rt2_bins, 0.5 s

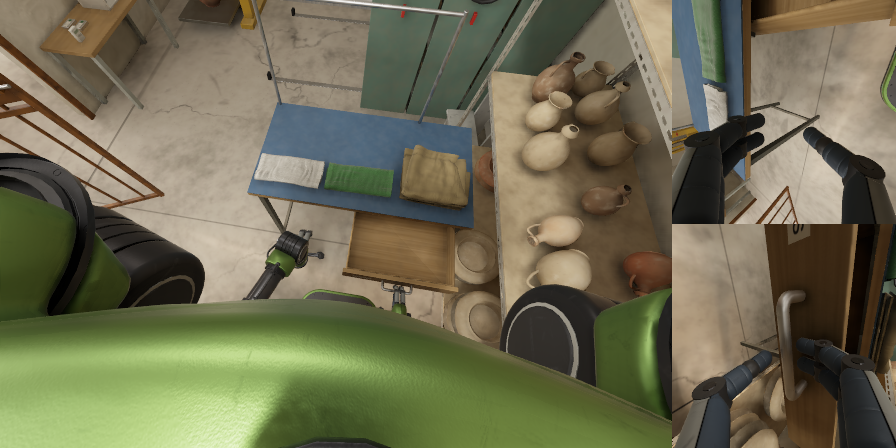R 227 -223 723, 79 0 -61, 61 0 79, 26, tips 0 -22 146, 12 21 147, -12 21 147. L 338 164 886, 61 0 -79, -79 0 -61, 42, tips 0 30 146, 12 -29 147, -12 -29 146. Base. Camera 85 9 1800, 35 6 -93, 16 -99 0

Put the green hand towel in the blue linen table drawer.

0 120 128 134 129 144 128 194 128 127 128 128 129 128 128 129 128 128 128 128 128 128 128 170 128 128 128 128 128 128 128 128 128 128 128 128
